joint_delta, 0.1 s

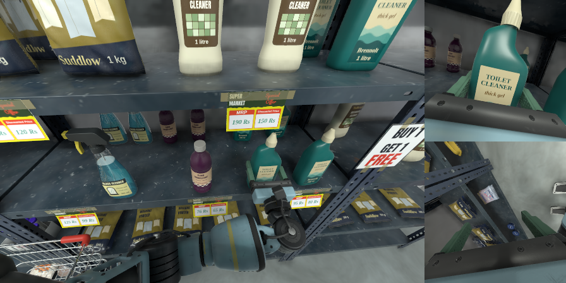R joints -18 22 7 115 -145 46 -91, 272 -331 649, 49 20 -85, -87 9 -48, 110. L joints 61 -12 -73 72 -66 -87 85, 561 -87 980, 96 24 17, 24 -97 0, 86. Torso joints 446. Base. Head 10 39. Camera 174 15 1371, 77 14 -63, 17 -98 0

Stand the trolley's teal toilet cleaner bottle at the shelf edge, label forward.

R501500500500500501500500 L499502501502501501503480 B500500500
